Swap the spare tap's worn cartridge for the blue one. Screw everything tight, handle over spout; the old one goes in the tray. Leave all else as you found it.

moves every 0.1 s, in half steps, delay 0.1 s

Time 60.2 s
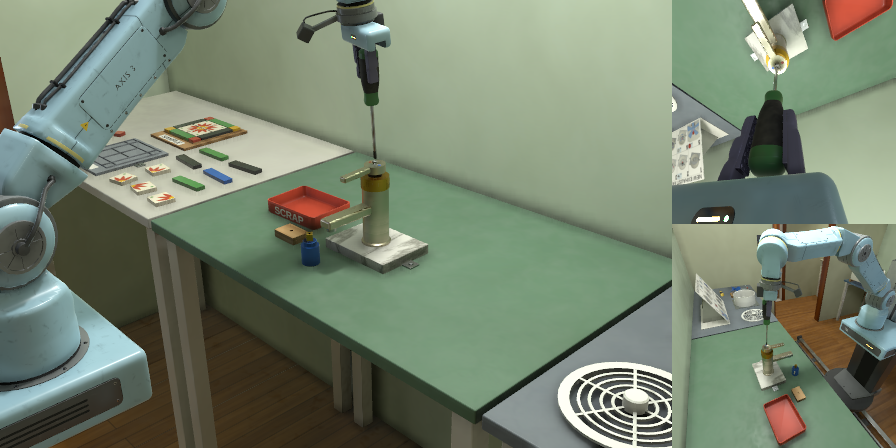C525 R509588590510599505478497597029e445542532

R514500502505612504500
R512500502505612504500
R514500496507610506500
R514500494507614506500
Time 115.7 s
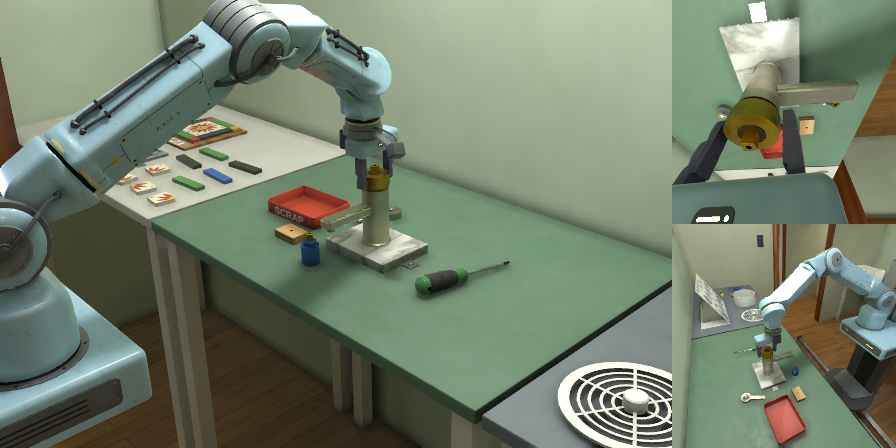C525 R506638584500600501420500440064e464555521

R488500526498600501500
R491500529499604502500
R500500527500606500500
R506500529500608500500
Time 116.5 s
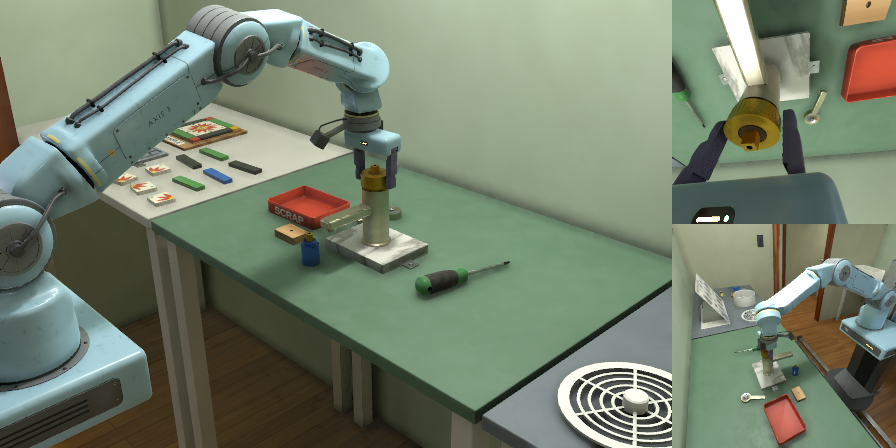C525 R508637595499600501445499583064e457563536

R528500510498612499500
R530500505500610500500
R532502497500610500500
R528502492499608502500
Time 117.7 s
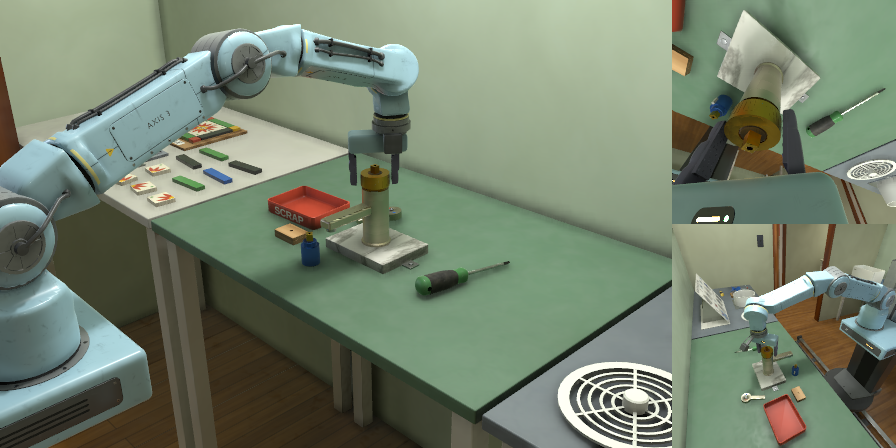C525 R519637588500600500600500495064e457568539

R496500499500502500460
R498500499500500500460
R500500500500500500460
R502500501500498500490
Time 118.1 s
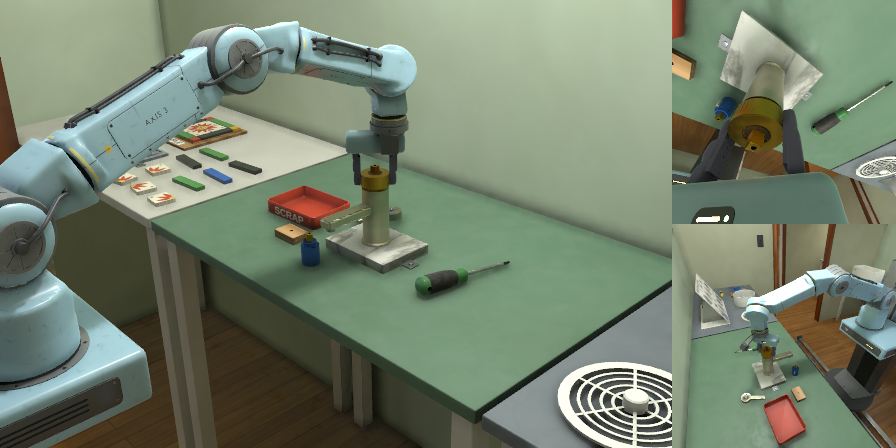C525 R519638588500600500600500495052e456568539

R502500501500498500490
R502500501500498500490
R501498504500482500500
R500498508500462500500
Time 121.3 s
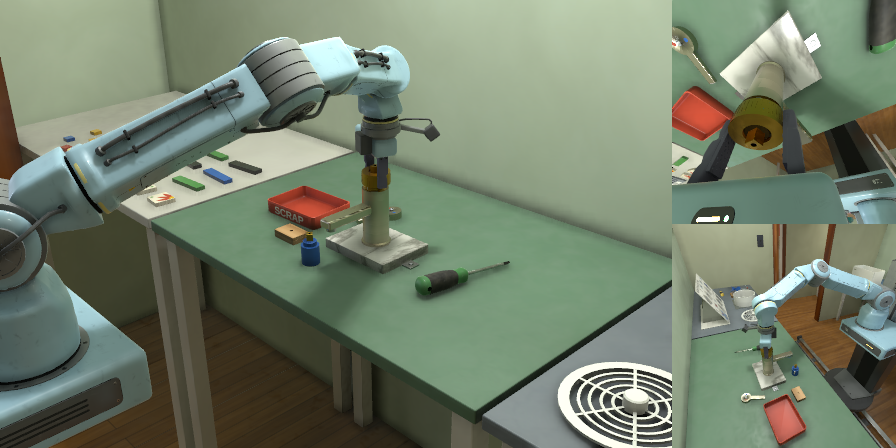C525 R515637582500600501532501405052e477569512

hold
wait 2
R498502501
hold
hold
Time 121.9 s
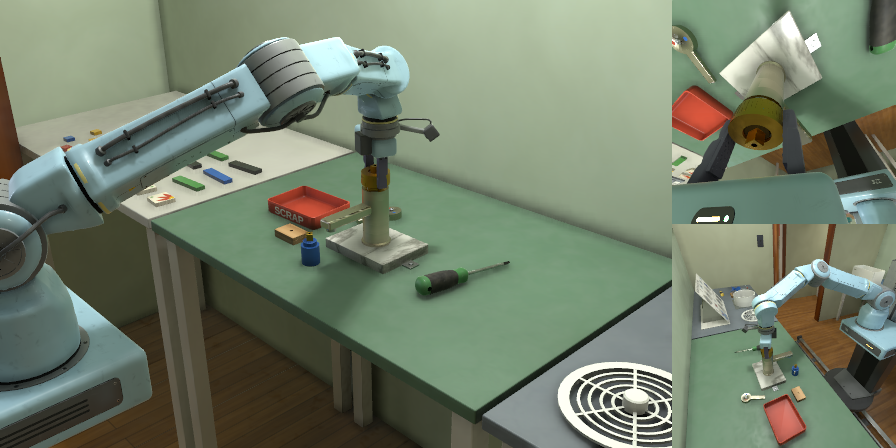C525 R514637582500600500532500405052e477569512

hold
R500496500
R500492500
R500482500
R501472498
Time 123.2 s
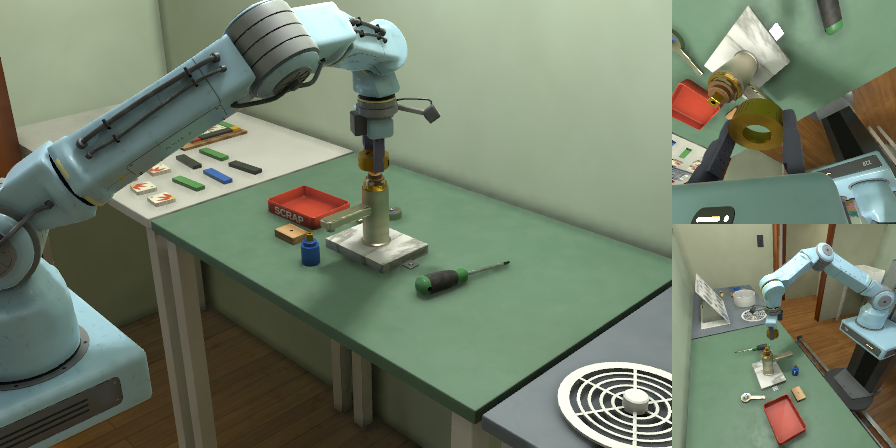C525 R512626561500600500520500402052e477553488

R492586421500516500500e519516435
R494594436500516500500e523530452
R494602450500516500500
R495610461500516500500
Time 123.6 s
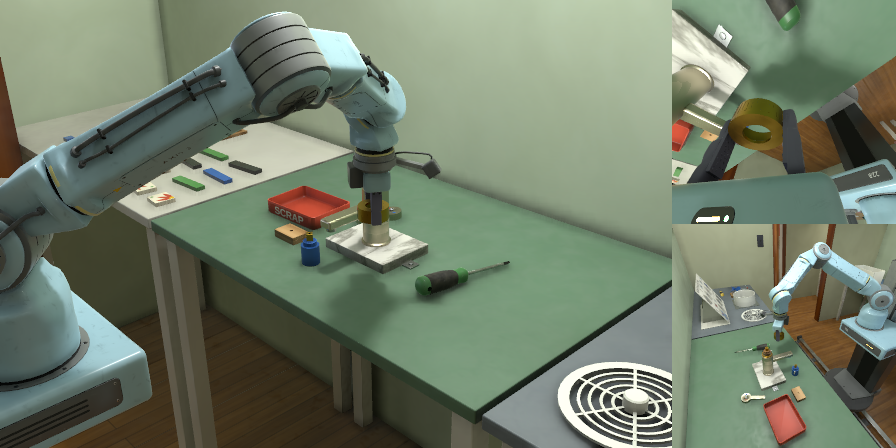C525 R510645545500600500508500400052e482559477

R499604475500514500500
R498594487500512500500e522556502
R498572493500508500500e517548505
R501548496e511534505
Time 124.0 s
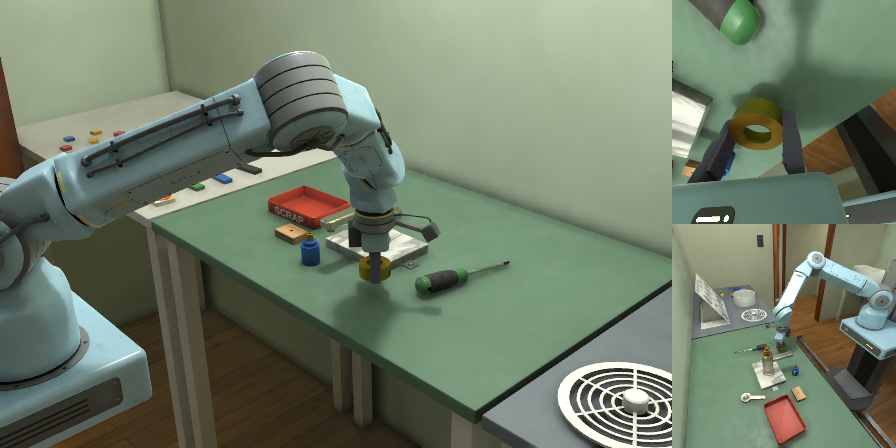C525 R509669540500600500497500400052e486571477

R500524500
R500512500
hold
hold
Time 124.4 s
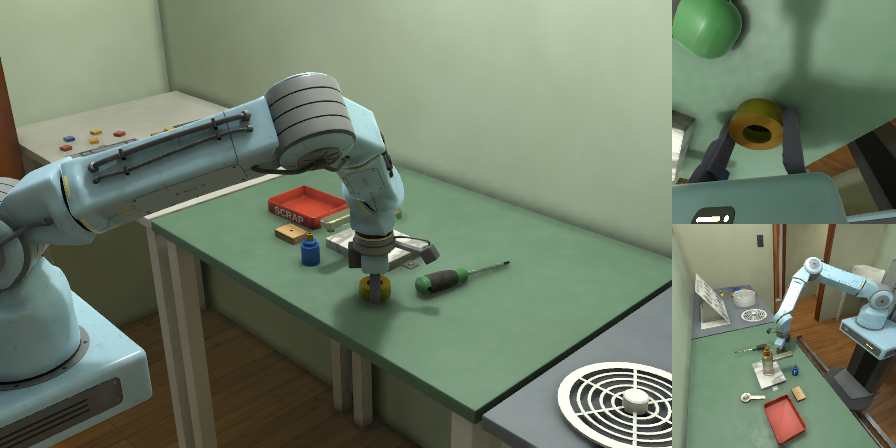C525 R509672540500600500497500400052e487573478

R500502500500500500510
R501502498
hold
hold
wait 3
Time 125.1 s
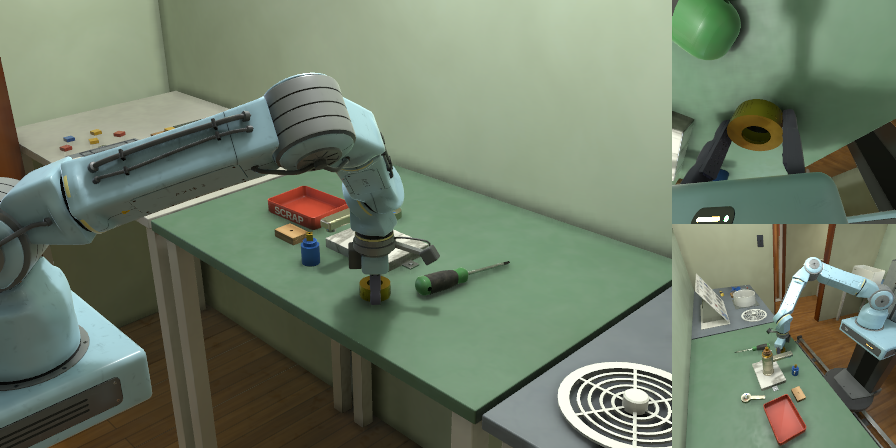C525 R509672539500600500497500400062e487573477

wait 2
R499498496
hold
R501500498
hold
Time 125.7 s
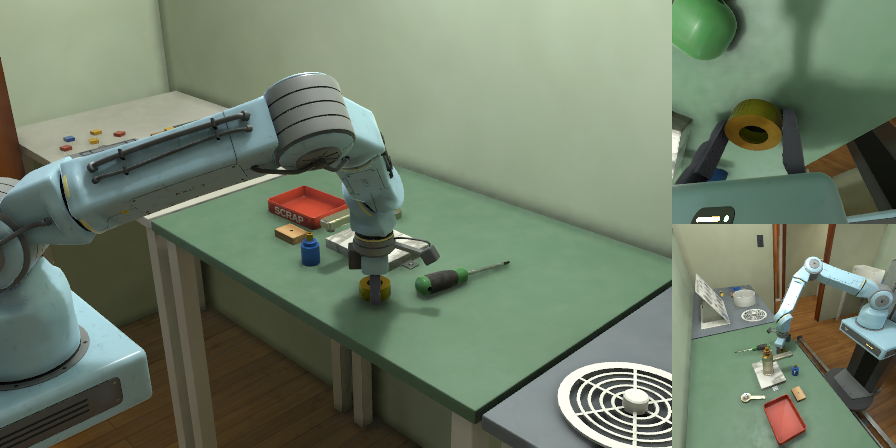C525 R509672539500600500497500400062e487573477

hold
hold
R500494500
R500484500
R500462500502498499500
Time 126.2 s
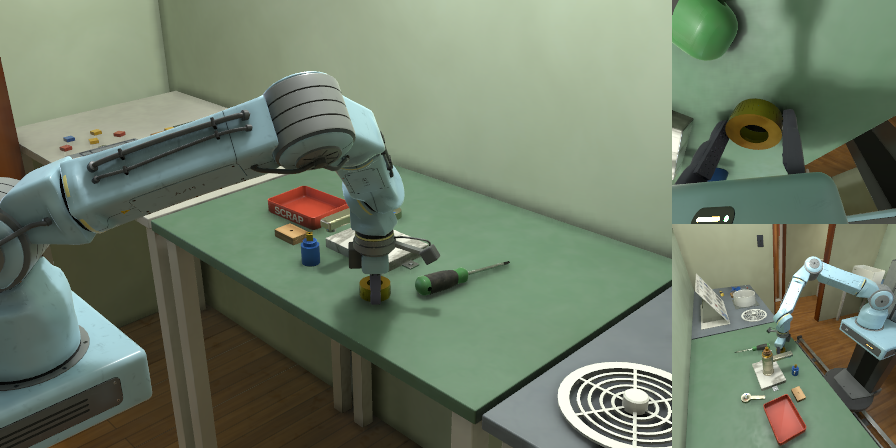C525 R509671539500600500497500400062e487572477

R501440502504494495488
R502416507508486488500
R503396511513480483500e472430469
R503384518515474479500e467428465
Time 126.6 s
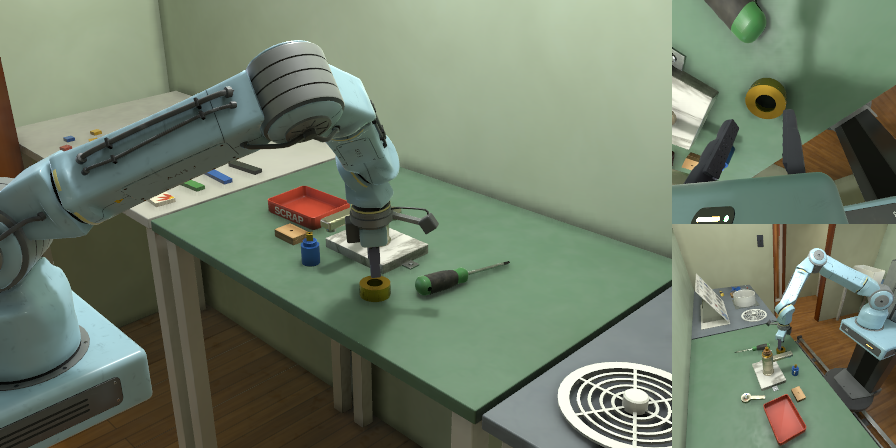C525 R510650541510599508510507401050e482559472

R504382530514470475500e463430477
R503386547514470473500
R504394556514472473500
R506404573512470472500
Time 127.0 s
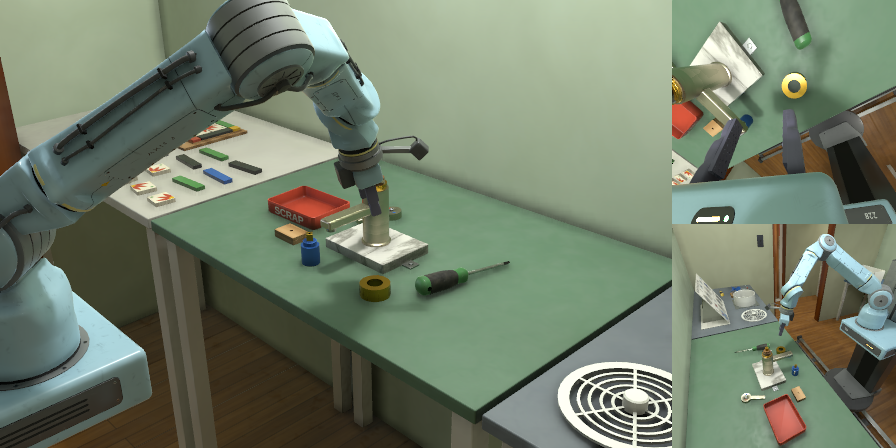C525 R511628549525595520531512406050e474544470

R503422588509470469500
R505452602510472467500e490492555
R508484605509474469500e501514565
R512520593507476471500e510526565
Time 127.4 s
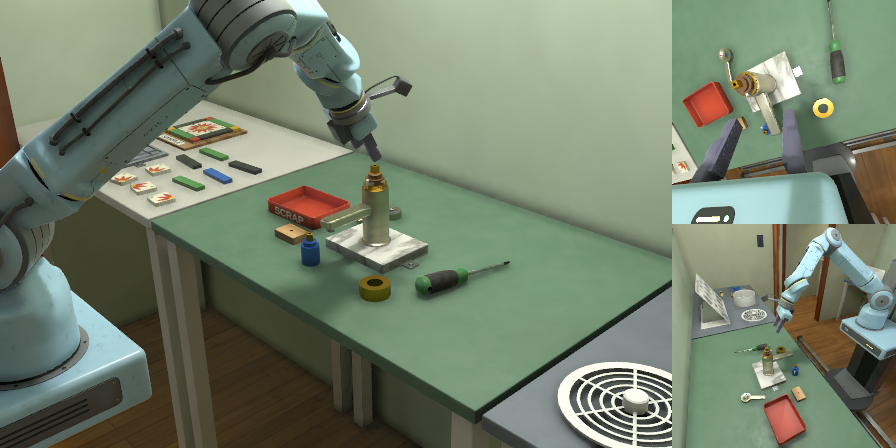C525 R512617570540585533553508416050e471542481

R511544574506480473500e514534558
R509546547504486478500
R506536523502490486500
R502520507
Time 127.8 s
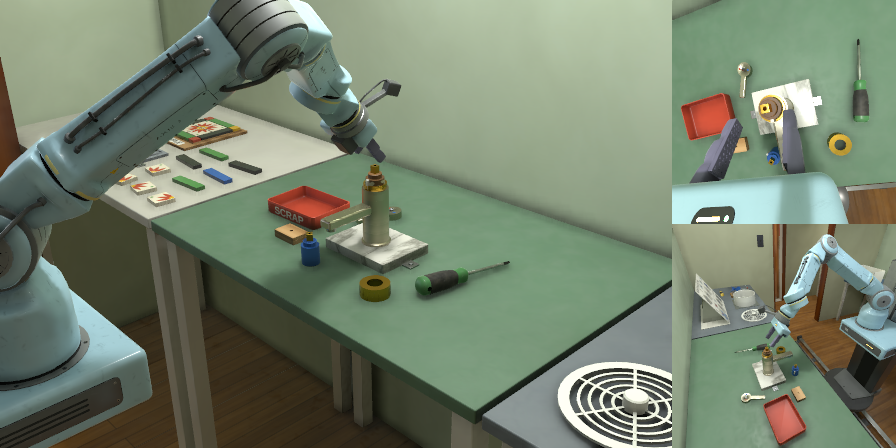C525 R515625582549577541564500423050e473548491

hold
hold
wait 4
R502500499
hold
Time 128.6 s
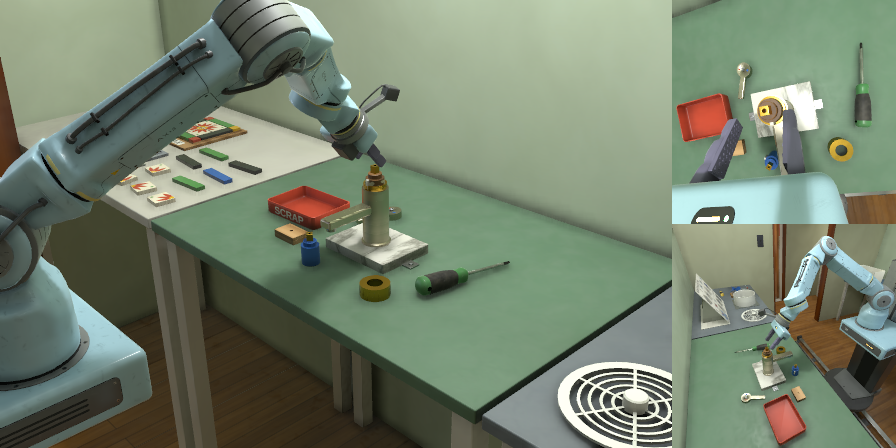C525 R515626582549577541564500423050e474548491

hold
hold
R501506502501500498500
R502514507
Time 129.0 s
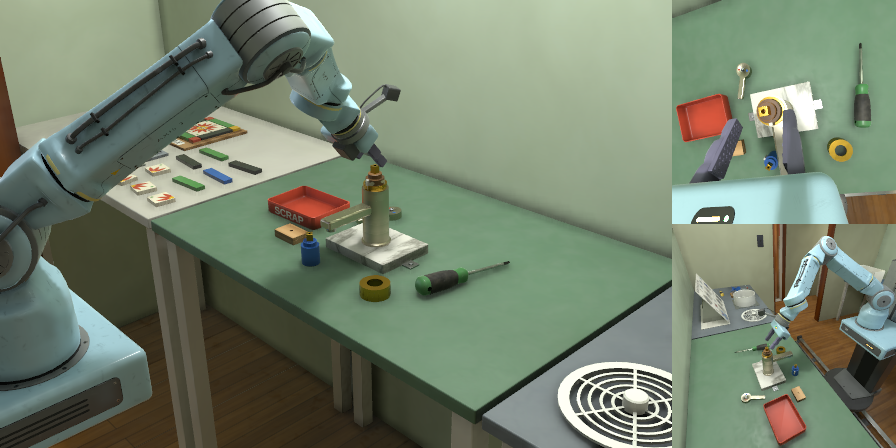C525 R515626582550577541564500423050e474549491

R503526509
R507534512
R509534513
R505530512e512526510
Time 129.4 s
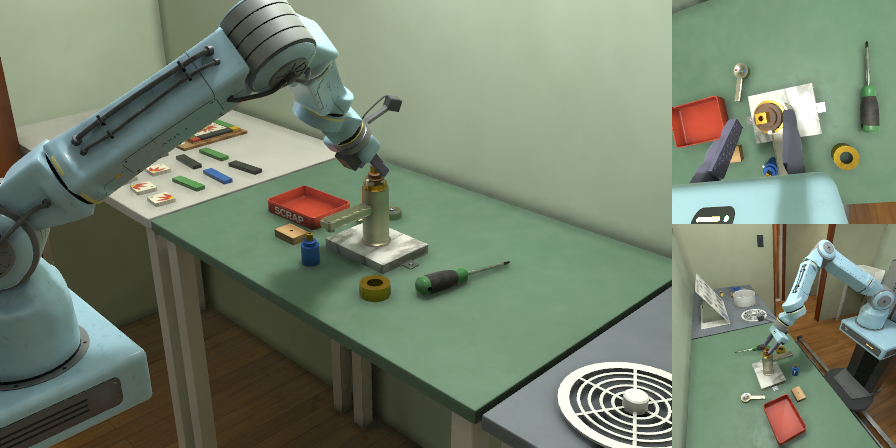C525 R516633585550577541564500423050e476553494

R502520507
R503510503
R501504502
hold
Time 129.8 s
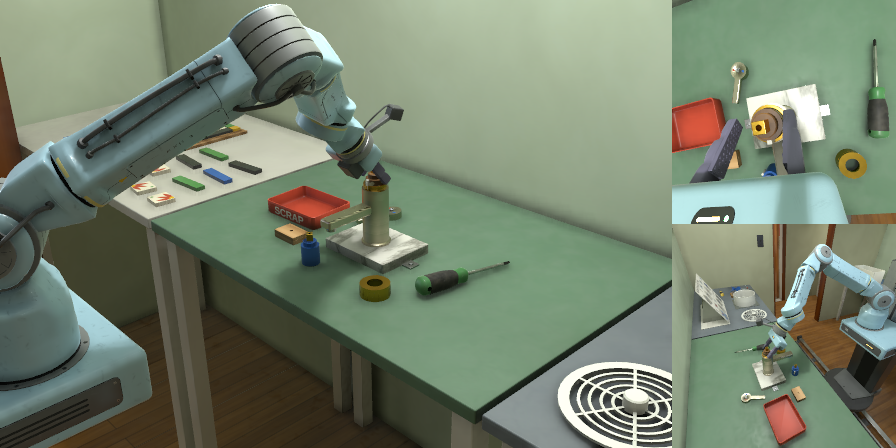C525 R517636586550576541564500423050e477556495

R500500500
R500498500500500500460
R500500500500500500460
R500500500500500500460
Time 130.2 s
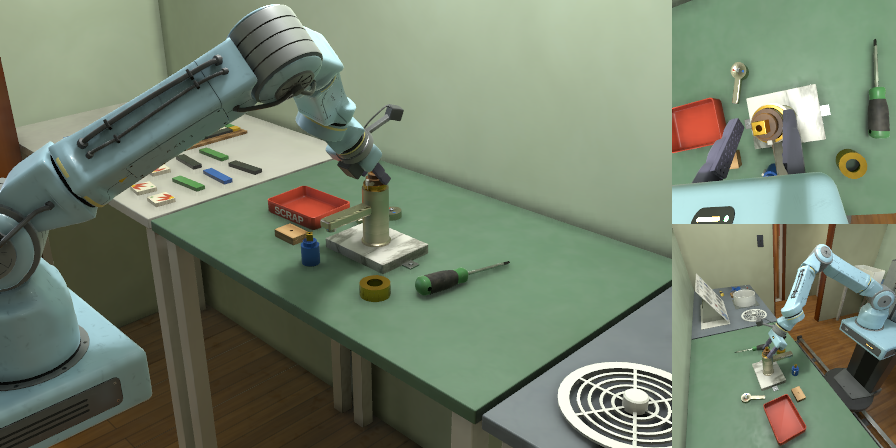C525 R517636586550576541564500423038e477556495

R500500500500500500462
hold
hold
hold
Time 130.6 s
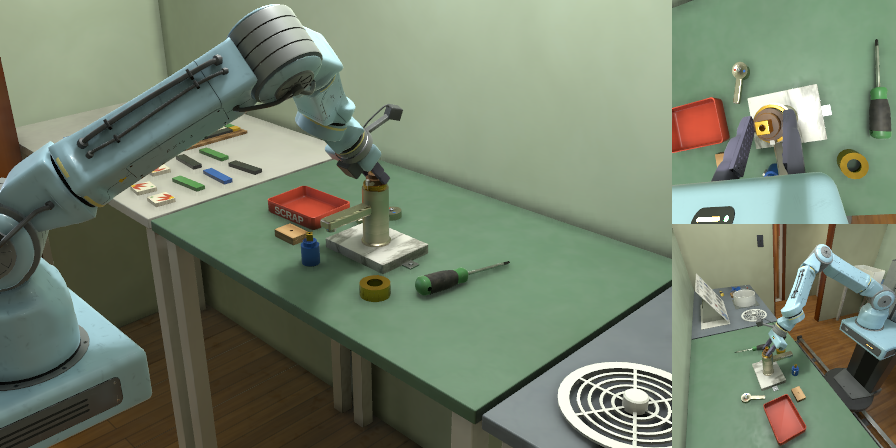C525 R516636586549576541564500423033e477556496

hold
R503498497
R503496497
R501490498
R501484498
R501474498
R500464500
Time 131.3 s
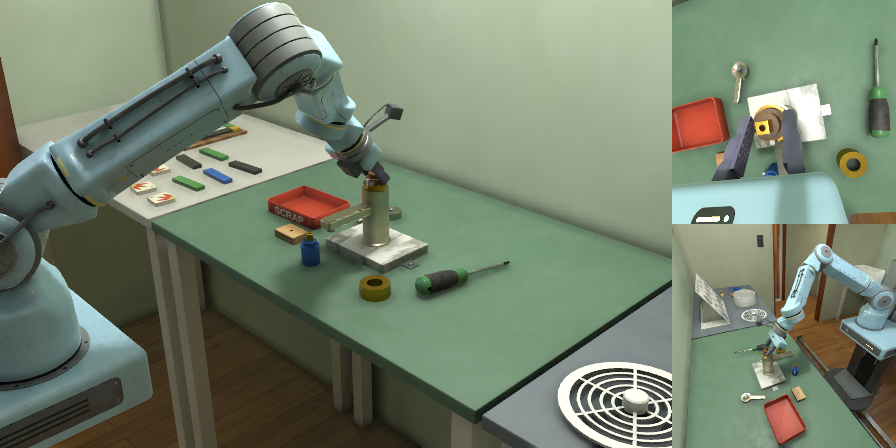C525 R516634586549577541564500423033e476555496

R497456503502498499500
R493452510
R474456530502492501500e491488510
R458474556499486502500e493504529
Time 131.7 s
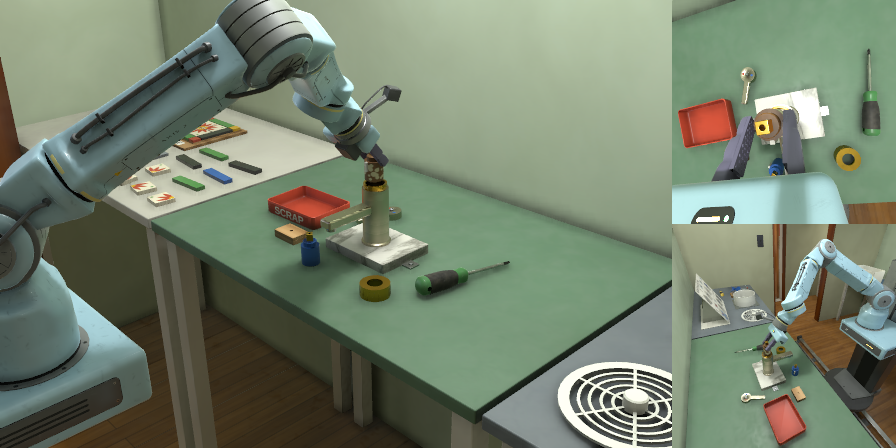C525 R514625589548576543566500425033e474551496

R447504580498482499500
R436524596500478500500
R433532599500476500500e491542572
R432536596500476500500e489548572
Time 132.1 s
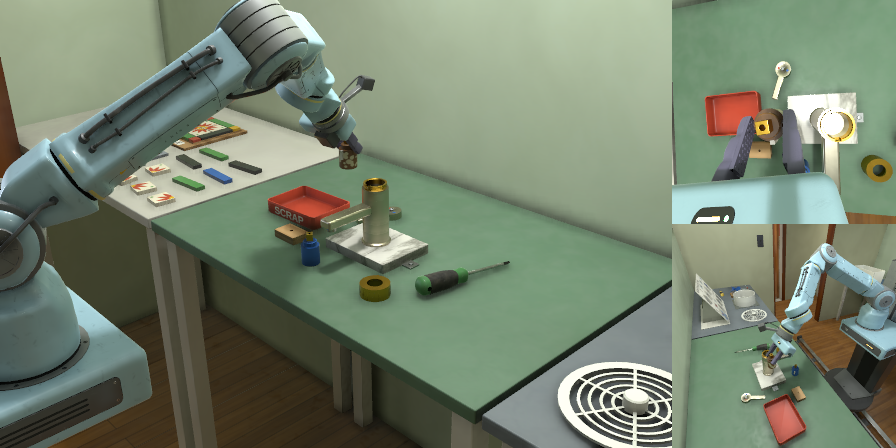C525 R501629609541577549577500437033e472557510

R434544595500476500500e487554573
R435554593502476501500e485560573
R446562578502478499500e487564563
R458564558502480499500e491562550
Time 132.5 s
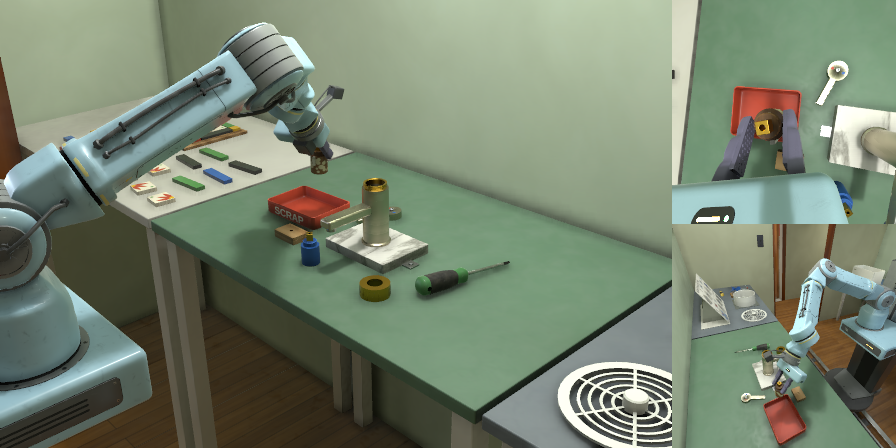C525 R488640629532577556587500451033e469570526

R472554538502486501500e495548532
R486536519500492500500e499534516
R496518507e500518506
R499504502502498501500e500502500
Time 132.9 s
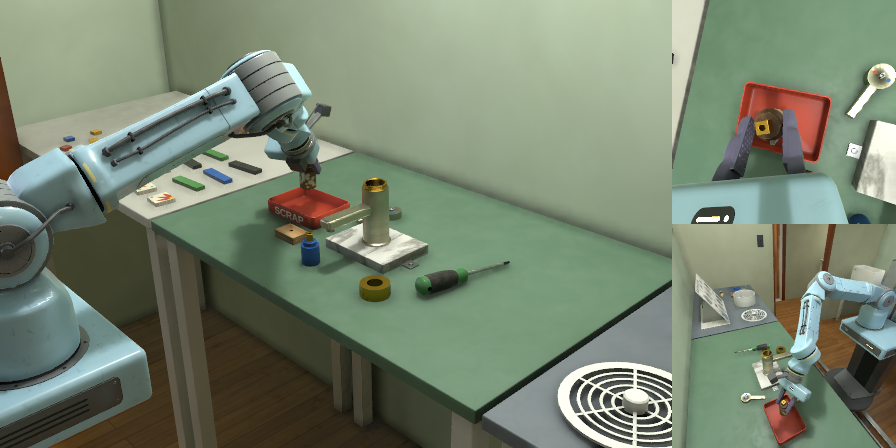C525 R484649635527576559591500458033e468578530

Re501498498
R501500498500500500500
hold
hold
R502504494
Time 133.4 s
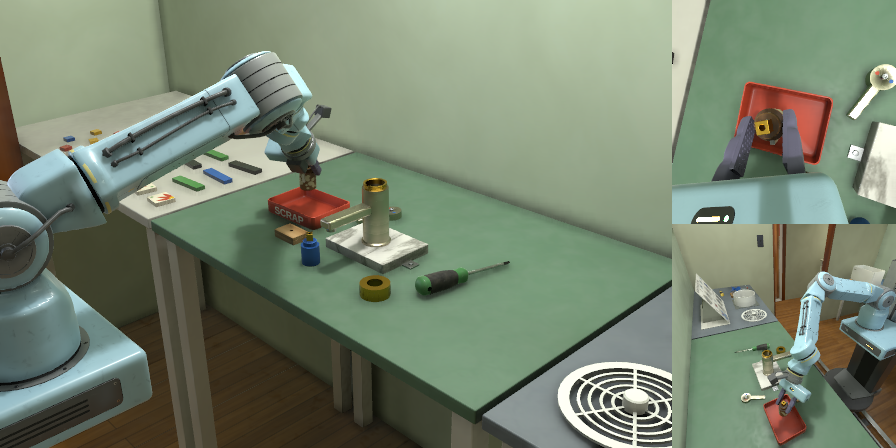C525 R484649635527576559591500458033e468578530

R503512488
R503524484
R501534482
R502540486498500499500
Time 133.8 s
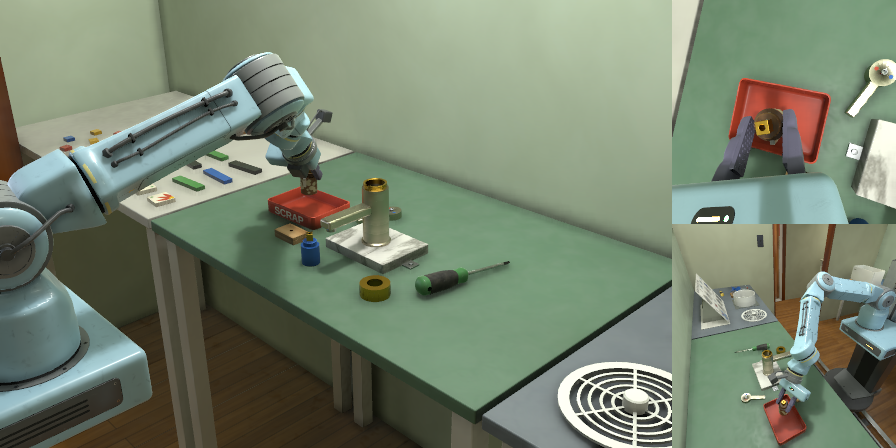C525 R484653632527576559591500458033e470579529

R501540490e509526498
R499534496
R501526498
R500514500
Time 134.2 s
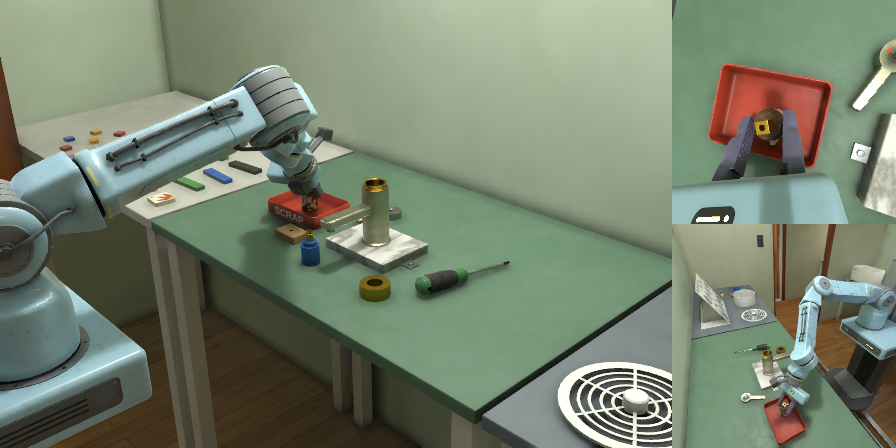C525 R485661630527577558591499458033e471584529

R500508500
hold
hold
hold
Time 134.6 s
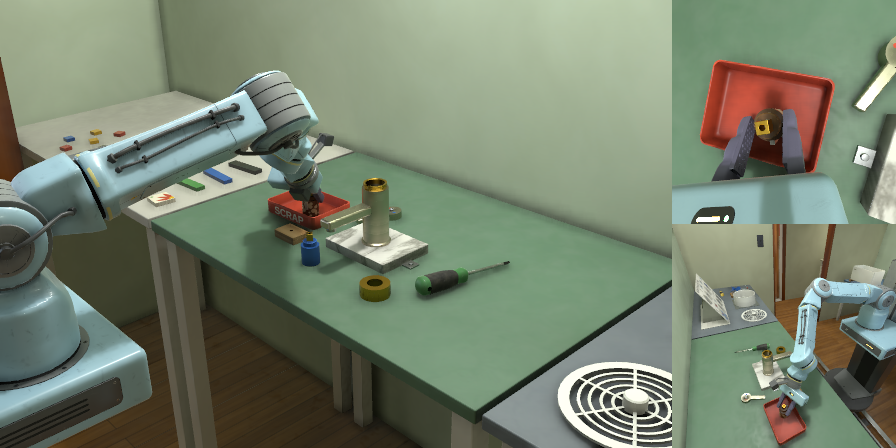C525 R485663631527577558591499458033e471584529

hold
R500500500500500500519
hold
hold
hold
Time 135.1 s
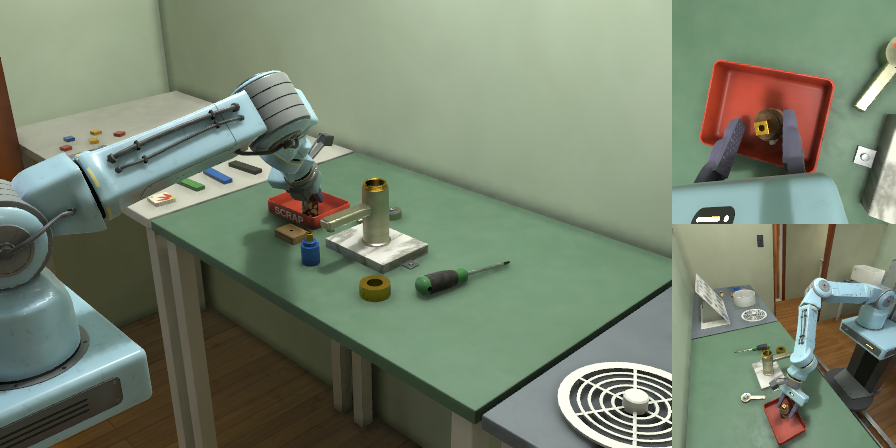C525 R485662631527577558591499458052e471584529

hold
R502500499
R505498497
hold
hold
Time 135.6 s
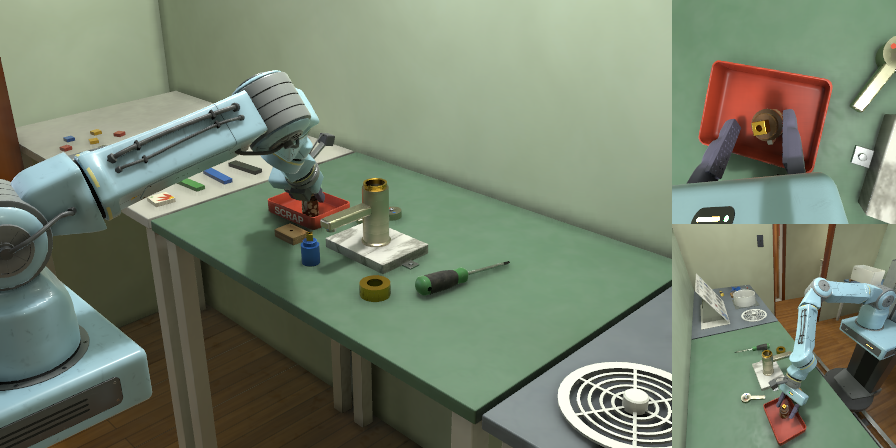C525 R485662630527577558591499458052e471584529

hold
R499496498
R499486496
R497464491499502502500
R496442486498506506478
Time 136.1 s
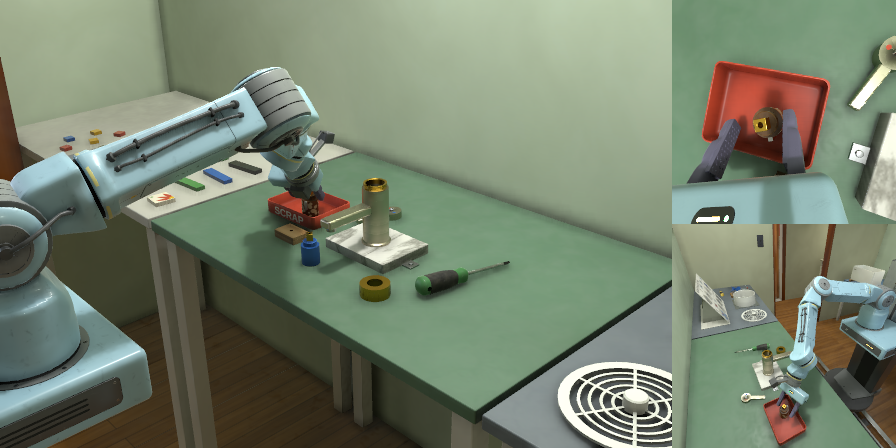C525 R485659629527577558591500458052e471581528

R496418480494514513500e499444477
R498404472491522522500
R496400457487532530500
R496408436481538534500
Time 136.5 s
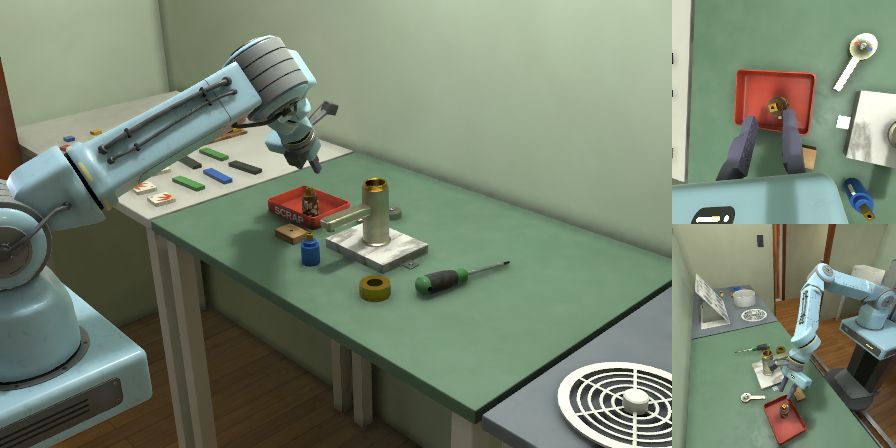C525 R484639622524584549581510443030e470566521

R496428415481542534500e503440447
R498452395480544534500
R497484382478546531500
R498514380477548527500
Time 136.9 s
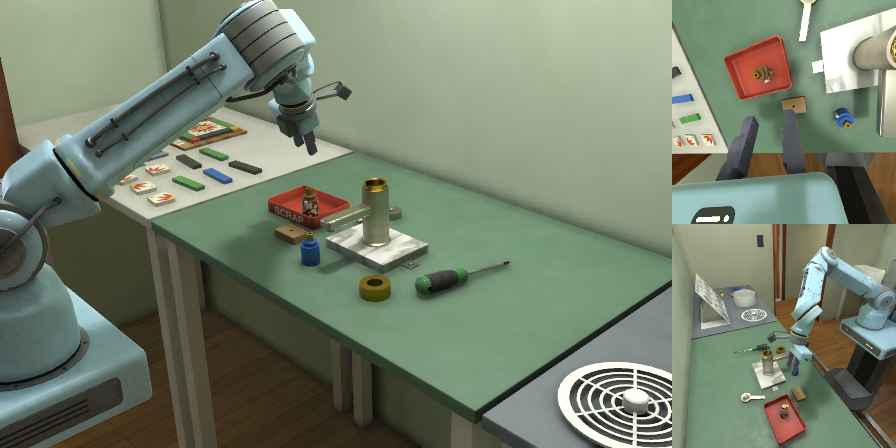C525 R483628601514594530555518418030e471554508

R498544387476548524500
R499566398475548522500e518508468
R499578420475546520500e520526487
R497584439476542516500e519536506
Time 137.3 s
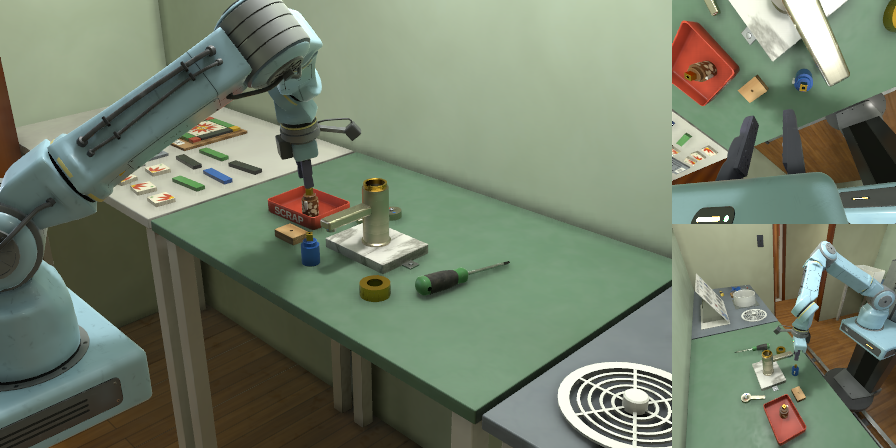C525 R482640579505599510519508402030e474554501

R498566466483528509500
R498544485490518505500
R499520496495508503500
hold
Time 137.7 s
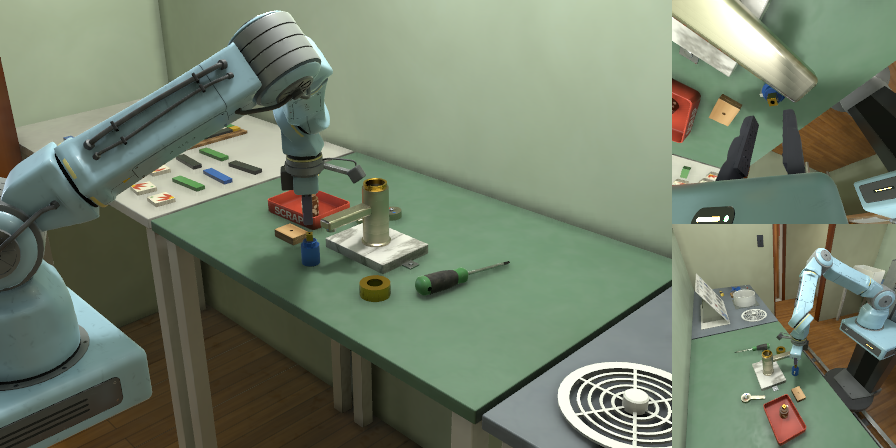C525 R481651574500600500503500400030e476560503

hold
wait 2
R502506501
R501514502
R501526504500502500500
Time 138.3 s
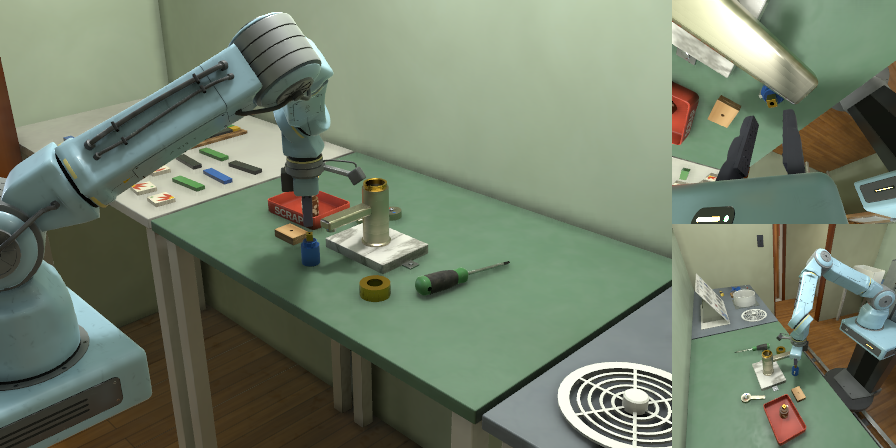C525 R481652574500600500504500400030e477561504

R502532507
R502532509
R498530508
R499520504
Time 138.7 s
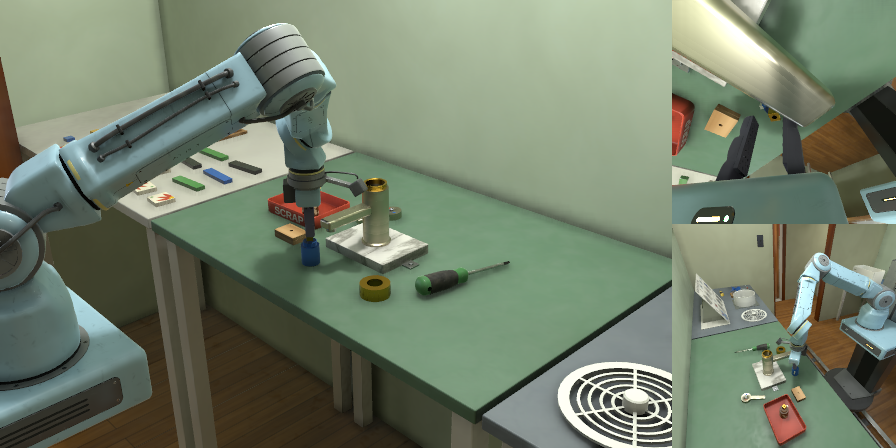C525 R481659576500600500503500400030e477565507

R501510502
R499504502
hold
R500500500
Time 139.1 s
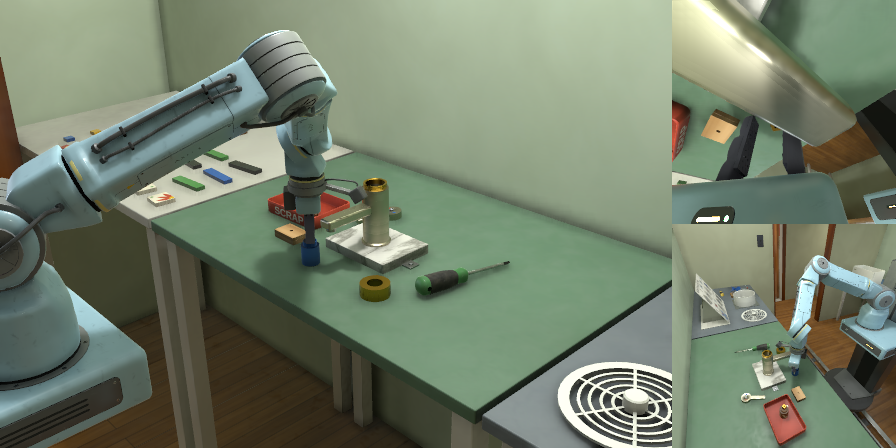C525 R481661576500600500503500400030e478566507

R502500501500500500470
hold
hold
hold
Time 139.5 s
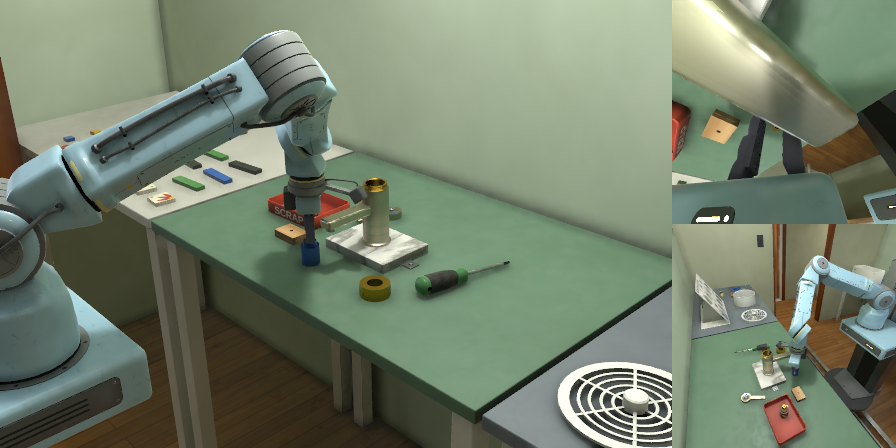C525 R482661576500600500503500400012e478566507

hold
hold
hold
hold
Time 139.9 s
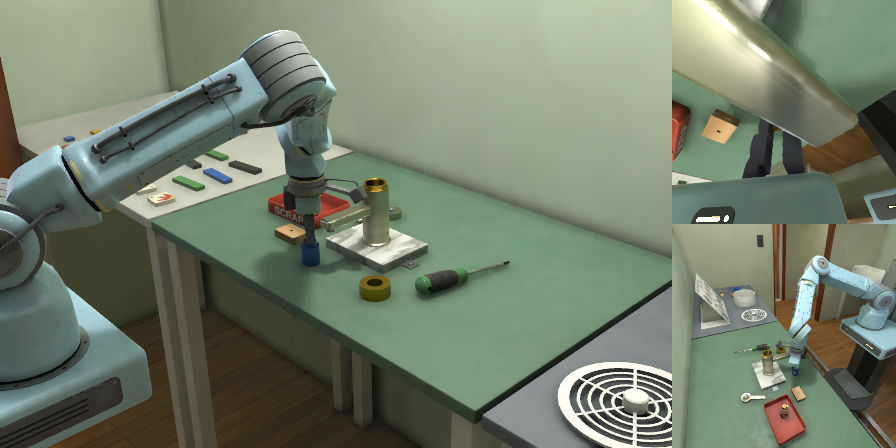C525 R482661576500600500503500400011e478566507

R498494499
R498484499
R500462500500506500500e497482489
R502444501500518500500
R504428499500542500500
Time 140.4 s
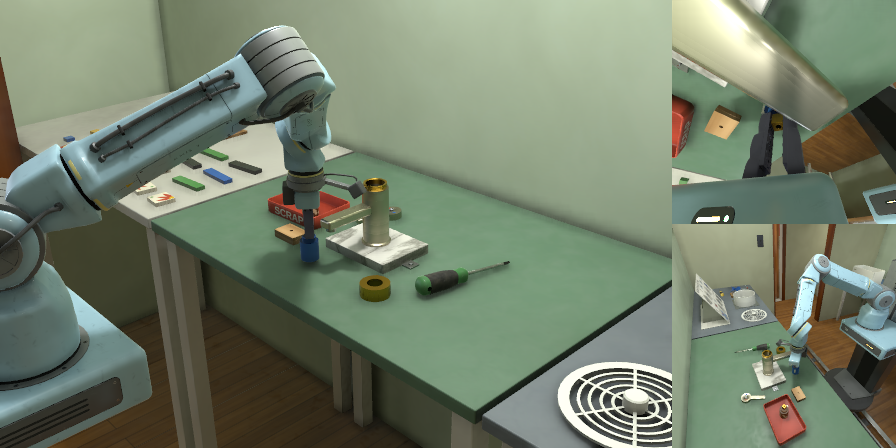C525 R482655576500600500499500400011e476562505

R502422501500566500500
R504418501500590500500
R505420504499604502500e473452494
R509422505499612502500e472456496
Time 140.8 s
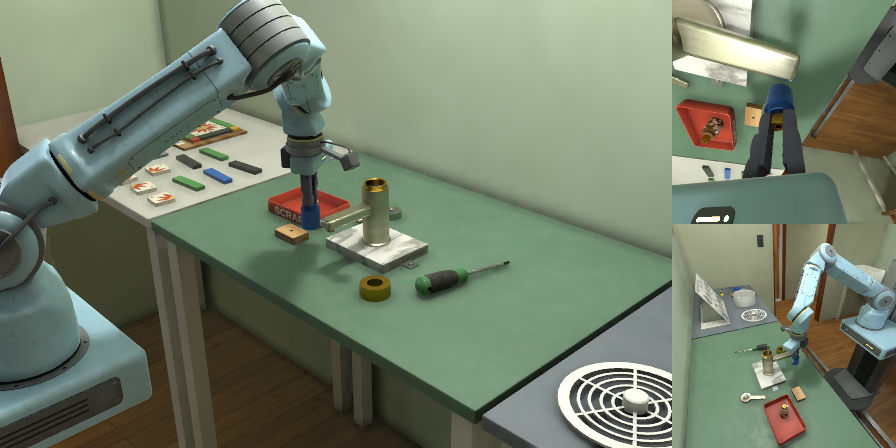C525 R483637576501600500445501416011e471550503

R513424506500614500500e468456501
R515422506500616500500e465456504
R517424507499612502500e466462509
R524426509498614501500e469470514
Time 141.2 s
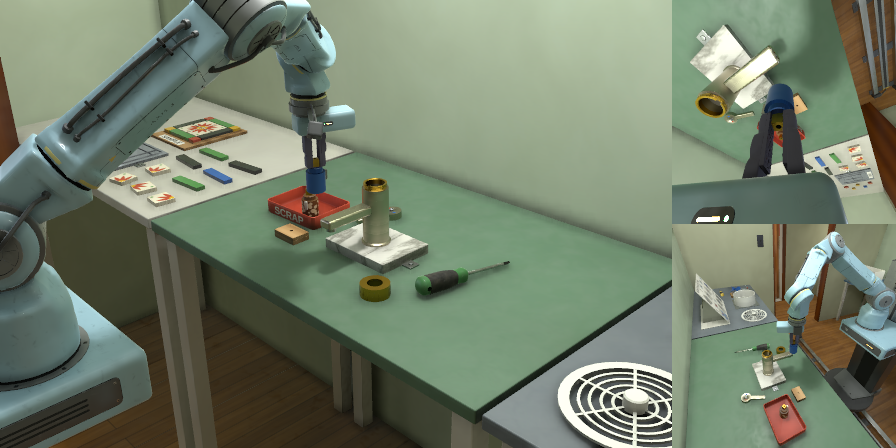C525 R485620578500600500401500488011e463541504

R527428514498612499500e471478519
R535432517500614500500e474486524
R540438518500614500500e481498530
R550450521500616500500
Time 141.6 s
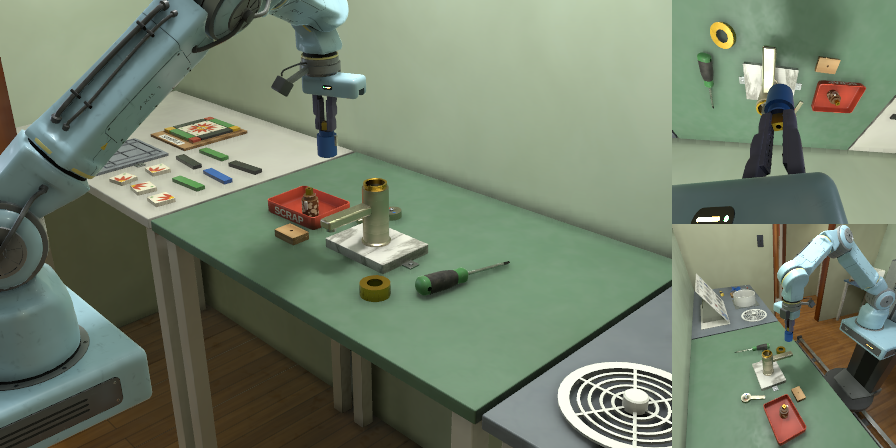C525 R492604581500600500427500568011e458537509

R557468525499614502500
R559494526500612500500
R557520525500612500500
R549542523500610500500
